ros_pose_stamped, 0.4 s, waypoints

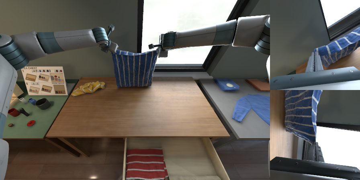R 873 -171 1252, 84 0 -55, 55 0 84, 2. L 873 172 1252, 80 0 -60, -24 -92 -31, 3. Base. Head 0 45. Camera 139 0 1578, 70 0 -71, 0 -100 0
right_pose: {position: {x: 0.8728, y: -0.1708, z: 1.2522}, orientation: {x: 0.622, y: 0.622, z: 0.337, w: 0.335}}
right_gripper: {position: 0.0020}
left_pose: {position: {x: 0.8735, y: 0.1717, z: 1.2523}, orientation: {x: -0.877, y: 0.178, z: -0.437, w: 0.088}}
left_gripper: {position: 0.0029}
base: {forward: 0.0000, left: 0.0000, turn_left: 0.000}
head: {pan: 0.001, tilt: 0.787}

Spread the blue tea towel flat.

right_pose: {position: {x: 0.8049, y: -0.1712, z: 1.1844}, orientation: {x: 0.635, y: 0.634, z: 0.313, w: 0.311}}
right_gripper: {position: 0.0000}
left_pose: {position: {x: 0.8059, y: 0.1715, z: 1.1857}, orientation: {x: -0.905, y: 0.200, z: -0.367, w: 0.079}}
left_gripper: {position: 0.0048}
base: {forward: 0.0000, left: 0.0001, turn_left: 0.000}
head: {pan: 0.001, tilt: 0.784}
